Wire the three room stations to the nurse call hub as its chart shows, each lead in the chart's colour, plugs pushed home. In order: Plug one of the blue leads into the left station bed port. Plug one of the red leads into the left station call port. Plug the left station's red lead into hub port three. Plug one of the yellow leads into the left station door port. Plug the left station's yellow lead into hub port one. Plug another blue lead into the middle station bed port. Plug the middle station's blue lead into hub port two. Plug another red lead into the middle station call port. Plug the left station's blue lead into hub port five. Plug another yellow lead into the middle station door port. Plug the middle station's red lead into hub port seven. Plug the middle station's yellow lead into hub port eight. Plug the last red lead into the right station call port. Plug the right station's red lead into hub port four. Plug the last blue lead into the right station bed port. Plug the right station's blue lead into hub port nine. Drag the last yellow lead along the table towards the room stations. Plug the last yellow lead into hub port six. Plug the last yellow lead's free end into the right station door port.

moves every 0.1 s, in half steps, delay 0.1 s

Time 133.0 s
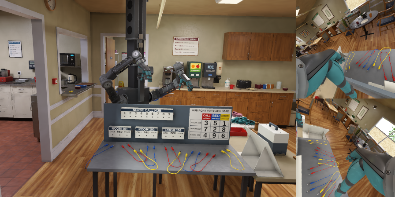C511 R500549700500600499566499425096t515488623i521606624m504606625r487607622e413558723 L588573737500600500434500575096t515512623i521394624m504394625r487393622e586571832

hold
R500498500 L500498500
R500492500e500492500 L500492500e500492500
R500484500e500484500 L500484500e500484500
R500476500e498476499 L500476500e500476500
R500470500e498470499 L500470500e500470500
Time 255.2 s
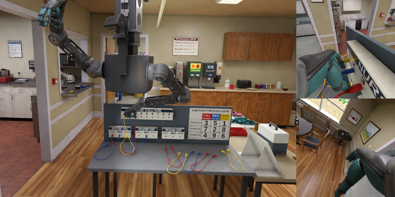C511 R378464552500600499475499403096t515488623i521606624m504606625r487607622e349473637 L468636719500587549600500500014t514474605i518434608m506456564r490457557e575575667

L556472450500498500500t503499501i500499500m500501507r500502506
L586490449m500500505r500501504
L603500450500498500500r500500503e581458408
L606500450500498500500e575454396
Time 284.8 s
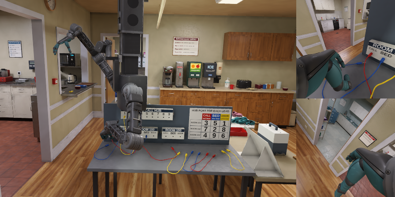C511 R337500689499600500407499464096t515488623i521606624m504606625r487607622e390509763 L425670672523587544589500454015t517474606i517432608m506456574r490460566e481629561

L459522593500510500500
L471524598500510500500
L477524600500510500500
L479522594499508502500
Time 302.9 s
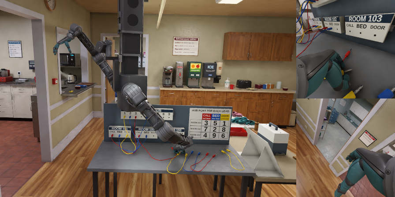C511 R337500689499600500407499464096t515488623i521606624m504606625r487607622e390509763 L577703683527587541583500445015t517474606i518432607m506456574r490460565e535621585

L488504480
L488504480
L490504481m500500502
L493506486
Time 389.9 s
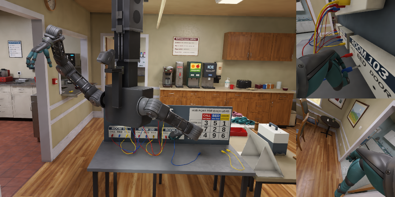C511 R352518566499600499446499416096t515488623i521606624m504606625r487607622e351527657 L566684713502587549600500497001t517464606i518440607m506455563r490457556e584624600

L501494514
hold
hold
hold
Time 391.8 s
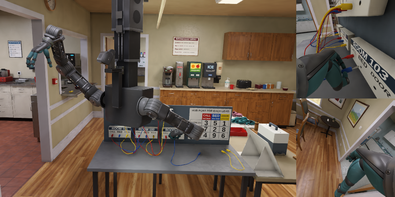C511 R352518567500600499446499416096t515488623i521606624m504606625r487607622e351527657 L567681711502587549600500496001t516464606i518440607m506455563r490457556e585623597

hold
hold
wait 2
L499504502500502500500
L498510506500504500500t505481488
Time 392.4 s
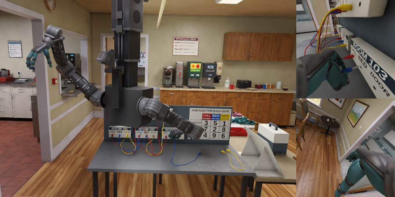C511 R352518567499600499446499416096t515488623i521606624m504606625r487607622e351527657 L567681711502587549600500496002t516464606i518440607m506455563r490457556e585623597

L496514507
L498514506500504500500
L499508507
L498504509
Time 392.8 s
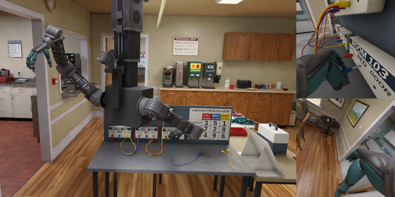C511 R352518567499600500446499416096t515488623i521606624m504606625r487607622e351527657 L566684712503587549600500494002t516464606i518440607m506455563r490457556e584624598

L498500512
L500500510
L501498508
hold
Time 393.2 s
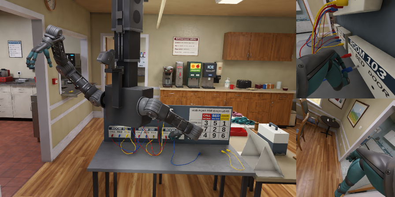C511 R352518567500600499446499416096t515488623i521606624m504606625r487607622e351527657 L566684714503587549600500493002t517464606i518440607m506455563r490457556e584624600

hold
hold
L499500502
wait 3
L499500502
L498500506
L498500512
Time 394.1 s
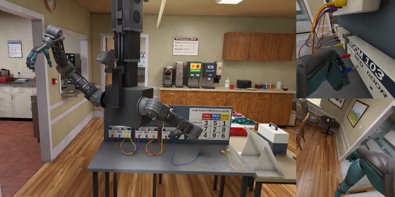C511 R352518567500600499446499416096t515488623i521606624m504606625r487607622e351527657 L566684715503587549600500493002t517464606i518440607m506455563r490457556e583624600

L499500514
L502498517
L502496523
L501496527
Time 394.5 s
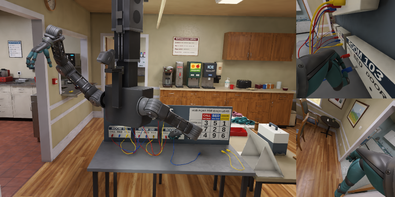C511 R352518566500600499446499416096t515488623i521606624m504606625r487607622e351527657 L566684716503587549600500494002t516464606i518440607m506455563r490457556e583625602

L501494530
L502498525
L503496528t504480488i504519488
L503496531
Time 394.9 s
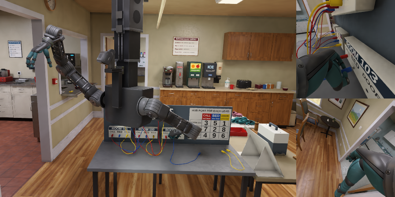C511 R352518566500600499446499416096t515488623i521606624m504606625r487607622e351527657 L566684718503587549600500494002t516464605i518440607m506455563r490457556e582625605

L502496535
L502496538
L502496538
hold
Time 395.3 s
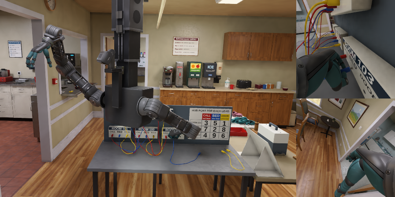C511 R352518566500600499446499416096t515488623i521606624m504606625r487607622e351527657 L566684720503588548600500494001t513464604i518439607m506455563r490457556e581625607

L501494530
hold
hold
L501496514
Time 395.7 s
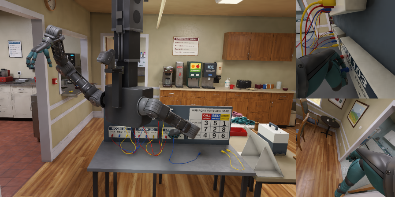C511 R352518566500600499446499416096t515488623i521606624m504606625r487607622e351527657 L566684723503587549600500494001t513463604i518439608m506455563r490457556e581625609

hold
hold
L502496517
L502496520
L502496523
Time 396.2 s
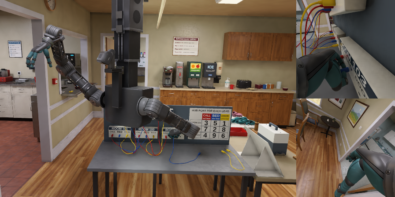C511 R352518566499600499446499416096t515488623i521606624m504606625r487607622e351527657 L567684723503587549600500494001t513463604i518439607m506455563r490457556e581625610

L501496524
hold
hold
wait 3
L501498511t504491496i502511495
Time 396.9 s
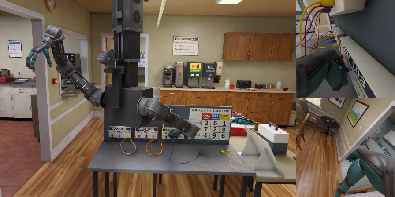C511 R352518566500600499446499416096t515488623i521606624m504606625r487607622e351527657 L567684723503587548600500495001t513463604i518439607m506455563r490457556e580625610

L500500500t501500500i500501500
L500500497t500502500i500498500
L500502497t500504500i500496500
hold
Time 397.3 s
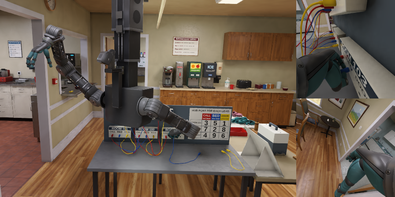C511 R352518567500600499446499416096t515488623i521606624m504606625r487607622e351527657 L567684723503587549600500494003t513465604i518438608m506455563r490457556e581625608

Li500498500
Lt500501501m500500501r500500501
Lt502502501m500501505r500501505
Lt503503502i499499500m500500506r500503506
L500498497t504503501m500500506r500502507
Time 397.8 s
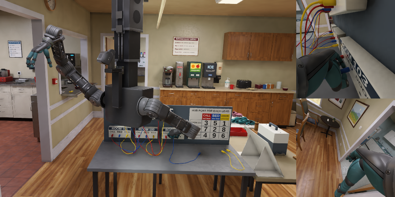C511 R352518567500600499446499416096t515488623i521606624m504606625r487607622e351527657 L566684723503587549600500493008t513468605i518435608m506455564r490458557e581625608

L501494496t503502501m500500503r500501505
L501486493m500501505
L501476486t501503501i500497500r500500502
L503466468500502500500
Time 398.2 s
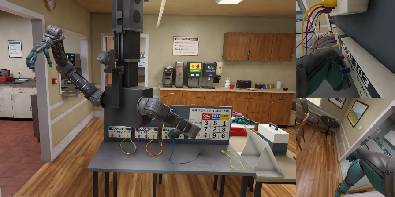C511 R352518567499600499446499416096t515488623i521606624m504606625r487607622e351527657 L566683722503587549600500493011t517471606i517434608m506456571r490460564e582625607

L506462448500506500500i500498500m500500502r500500501
L514478421500518500500t500501500
L524496401500528503500
L540514395500530503500
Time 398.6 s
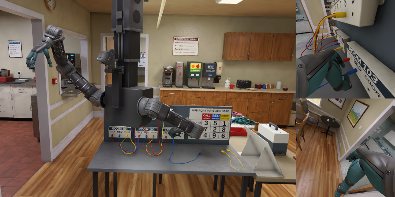C511 R352518567499600500446499416096t515488623i521606624m504606625r487607622e351527657 L568676712507587549599500488015t517474607i517432608m506457574r490460566e586621595

L555520405500528500500
L566526422500524500500
L576528433500520500500
L581532442500516500500
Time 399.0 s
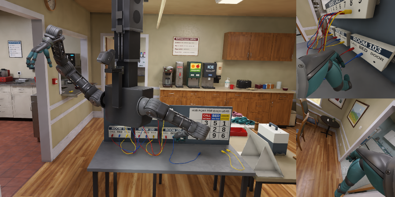C511 R352518567499600500446499416096t515488623i521606624m504606625r487607622e351527657 L578680692516587547595500468015t517474607i517432608m506456575r490460566e588614574

L584534448500514500500
L588534450500514500500
L589532452500514500500
L588534450500516500500
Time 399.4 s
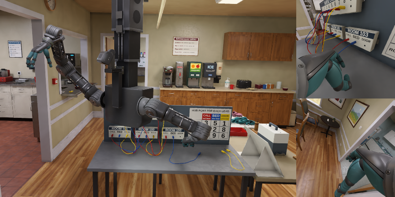C511 R352518567499600500446499416096t515488623i521606624m504606625r487607622e351527657 L596687681520587545591501458015t517474607i517432608m506456575r490460566e588612567

L582532454500514500500
L554522469500510500500
L526508488e503492503
hold
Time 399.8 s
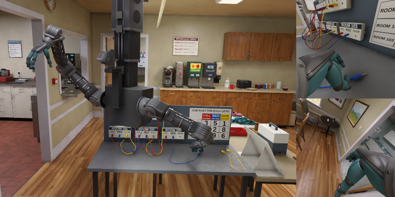C511 R352518567500600499446499416096t515488623i521606624m504606625r487607622e351527657 L612692672524587543586501450015t517474607i517432608m506456575r490460566e587612564

hold
hold
hold
hold
L511514515500498500500
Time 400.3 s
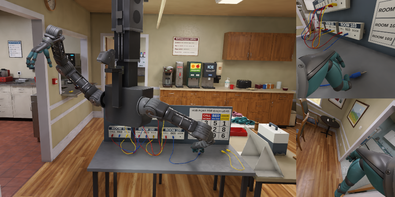C511 R352518567499600499446499416096t515488623i521606624m504606625r487607622e351527657 L612693672524587543586501449015t517474607i517432608m506456575r490460566e587611565

L520528529
L520536535500496500500
L516532528
L511528515500498497500
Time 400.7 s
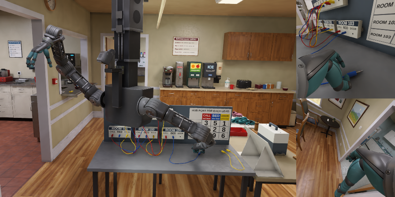C511 R352518567500600500446499416096t515488623i521606624m504606625r487607622e351527657 L615697676524587543587501451015t517474607i517432608m506456575r490460566e587616571

L506522508
L503522503
L500520503
L500514503
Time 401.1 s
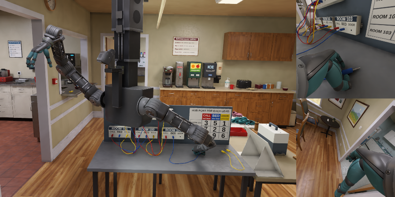C511 R352518567500600499446499416096t515488623i521606624m504606625r487607622e351527657 L617702678524587543587500452015t517474607i517432608m506456575r490460566e586620576

hold
hold
hold
hold
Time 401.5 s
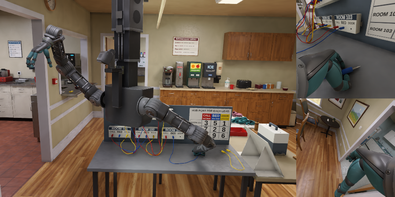C511 R352518567499600499446499416096t515488623i521606624m504606625r487607622e351527657 L617704679524587543587500451015t517474606i517432608m506456574r490460566e585621577

L498500499t500498499i500502499m500500499
Lt500493498i501507498m500500498r500500498
L500500500t501485495i502513494m500500497r500500497
Lt502479491i504519490m500500497r500500497
Lt502482492i503515492m500500497r500500497
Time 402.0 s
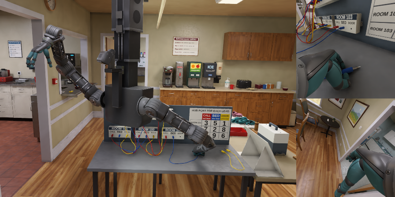C511 R352518567500600499446499416096t515488623i521606624m504606625r487607622e351527657 L617704679524587543587500451005t518467604i518439605m507456572r490460564e585621577

Lt502487494i502512495m500500497r500500497
Lt501492496i501509496m500500497
Lt501496497i501506497m500500497r500500497
Lm500500497
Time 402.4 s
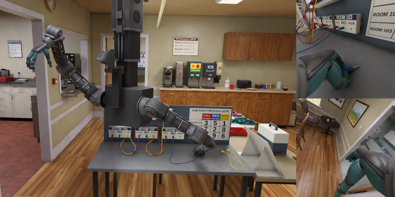C511 R352518567500600499446499416096t515488623i521606624m504606625r487607622e351527657 L617704679524587543587500451001t518464605i518439606m507456569r490460560e585621577

Lt501493497i502509496m500500497r500499497
L500496500
L498482499m500500497r500499498
L494464501
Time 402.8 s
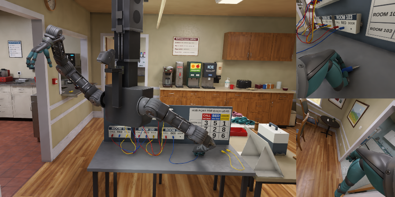C511 R352518567499600499446499416096t515488623i521606624m504606625r487607622e351527657 L617704679524587543587500451001t518465604i519440606m507456565r490459557e585621577

L480444502500494500500
L461432504500490500500t500491497i501509496m500499499r500498499
L450426508499488502500
L446426510499488502500
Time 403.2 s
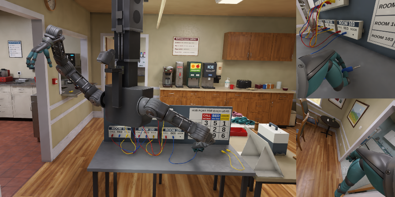C511 R352518567499600500446499416096t515488623i521606624m504606625r487607622e351527657 L613693679523587544589500454001t518465605i519440607m507456563r490458556e588615572

L443424513502486501500t501490496i502511494
L438422516502482501500t501492496i502510494
L435418522500482500500
L433418525500482500500
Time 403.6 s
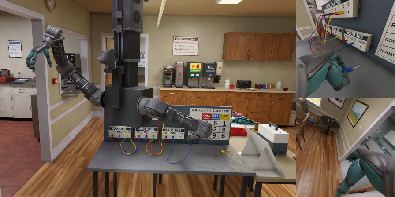C511 R352518567499600499446499416096t515488623i521606624m504606625r487607622e351527657 L599676682517587546594500465001t517464605i518440607m507455562r490457555e590606568

L433418525500482500500
L433418525500480503500
L432416527500480503500
L430418528500480500500t501490496i502511494
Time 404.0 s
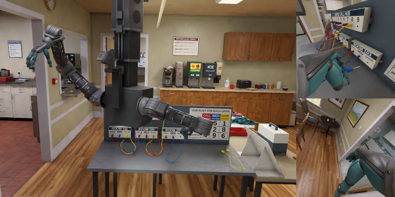C511 R352518567499600499446499416096t515488623i521606624m504606625r487607622e351527657 L587661687512587548597500476001t517464605i518440607m507455562r490457555e591604569

L429422530500480500500t501492496i502510494
L428426534500480500500
L424434541500484500500
L424442549500488500500
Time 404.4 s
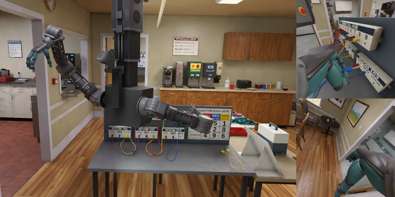C511 R352518567500600499446499416096t515488623i521606624m504606625r487607622e351527657 L572645693505587549599500490001t517464605i518440607m507455562r490457555e592603575

L426456556500488503500
L434470562500490503500e495524579
L457492558500494500500e488534571
L481508549e486532555
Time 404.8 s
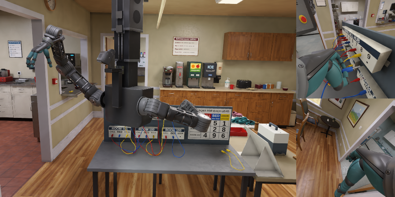C511 R352518567500600499446499416096t515488623i521606624m504606625r487607622e351527657 L557636704500587549600501498001t517464605i519440607m507455562r490457555e593606589

L496512530t501491496i502511493
L500506513i502510494
hold
Lt502492497
